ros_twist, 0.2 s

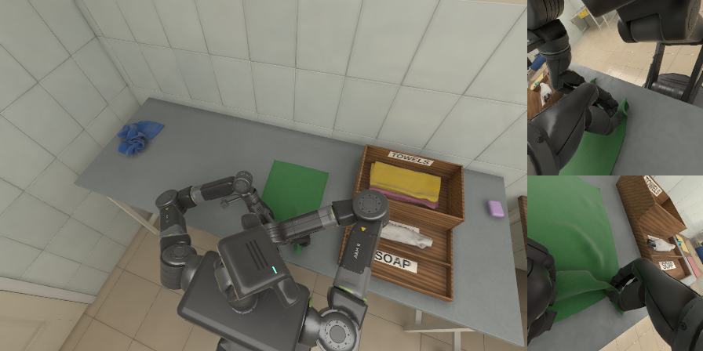R 305 -51 20, -7 0 -100, 75 -65 -5, 3, tips 15 40 123, 22 58 125, 4 59 125, -12 53 122, -27 56 109. L 305 103 21, -7 0 -100, 51 86 -4, 1, tips 18 -42 122, 20 -59 125, 4 -57 123, -13 -54 122, -28 -56 109. Base. Camera -18 -115 1010, 48 25 -84, 35 -93 -7

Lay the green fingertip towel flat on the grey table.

right_twist: {linear: {x: -0.003, y: 0.003, z: -0.016}, angular: {x: -0.02, y: -0.26, z: 0.19}}
right_gripper: {position: 0.000}
right_thumb: {thumb_x: 0.000, thumb_y: 0.000, thumb_z: 0.000}
right_index: {index_x: 0.000, index_y: 0.000, index_z: 0.000}
right_middle: {middle_x: 0.000, middle_y: 0.000, middle_z: 0.000}
right_ring: {ring_x: 0.000, ring_y: 0.000, ring_z: 0.000}
right_little: {little_x: 0.000, little_y: 0.000, little_z: 0.000}
left_twist: {linear: {x: -0.001, y: 0.003, z: -0.016}, angular: {x: -0.03, y: -0.19, z: -0.07}}
left_gripper: {position: 0.000}
left_thumb: {thumb_x: 0.000, thumb_y: 0.000, thumb_z: 0.000}
left_index: {index_x: 0.000, index_y: 0.000, index_z: 0.000}
left_middle: {middle_x: 0.000, middle_y: 0.000, middle_z: 0.000}
left_ring: {ring_x: 0.000, ring_y: 0.000, ring_z: 0.000}
left_little: {little_x: 0.000, little_y: 0.000, little_z: 0.000}
cmd_vel: {linear: {x: 0.000, y: 0.000}, angular: {z: 0.00}}
